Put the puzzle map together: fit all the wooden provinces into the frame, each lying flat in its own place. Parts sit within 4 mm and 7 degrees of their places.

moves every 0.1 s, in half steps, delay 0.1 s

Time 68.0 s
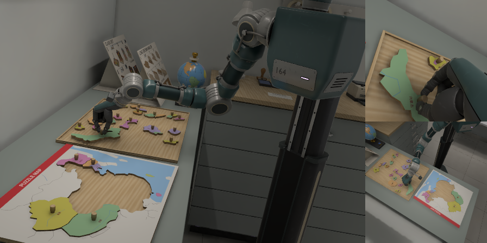C520 R439632561499600500409499542001t515536624i516559625m507544566r490541559l479541553e544591572

R503456497
R502456485500494500500
R503466468500486500500
R502480441499474498500
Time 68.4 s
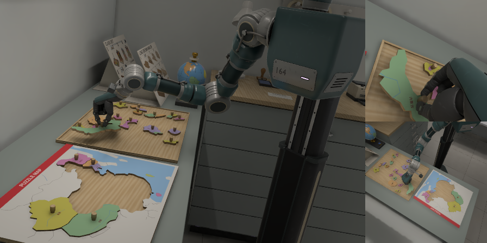C520 R440624558499600500407499538001t515535624i516559625m507544565r490542557l478541553e542589573

R505492415499462498500
R505498394500452500500
R505500383500448500500e474490504
R506498379500446500500
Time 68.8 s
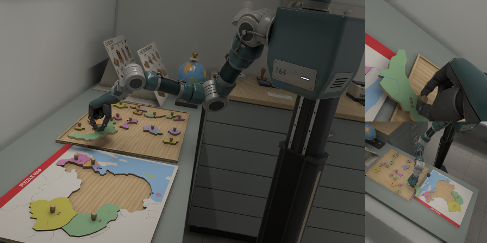C520 R440623537500600500400500505001t514535624i516559625m507544565r490542557l478541553e538588573

R507498376498444501500
R507498376497444499500
R505498377497444499500
R505498377498444501500
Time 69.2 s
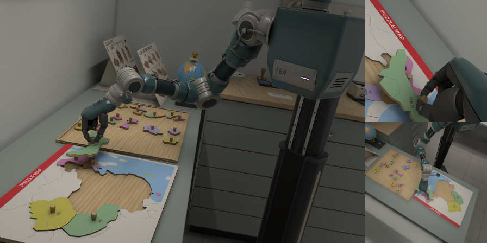C520 R442623510500600499407500465001t514535624i516559625m507544565r490542557l478541553e528586571

R507498381498446501500
R506498391497452499500
R505498408497460499500
R505504436500472500500
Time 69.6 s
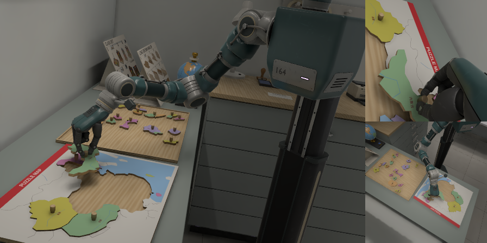C520 R443623487501600499425500434001t514535624i516559625m507544565r490542557l478541553e517585563

R505510461500482500500
R503518482
R503524495498498501500
R504524499
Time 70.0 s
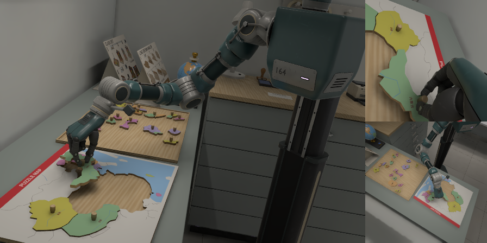C520 R443627482501600500431500428001t514535624i516559625m507544565r490542557l478541553e515586559

R504518501t502507498i501494498l500500499
R503510501
hold
R502498499
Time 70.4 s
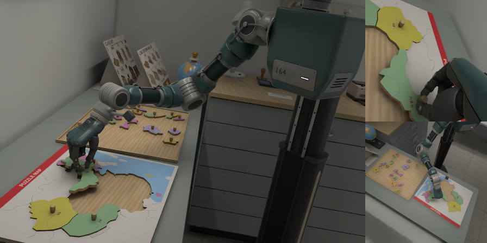C520 R443630482501600499431500428001t515535624i516559625m507544565r490542557l478541552e516586559

hold
hold
hold
R504504499499500503500
R504510499499498504500
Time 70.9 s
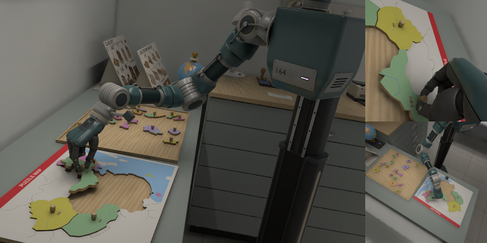C520 R443630482500600499430499428001t515535624i516559625m507544565r490542557l478541552e516586559

R504512499499498504500
R502510499
R504506501
hold
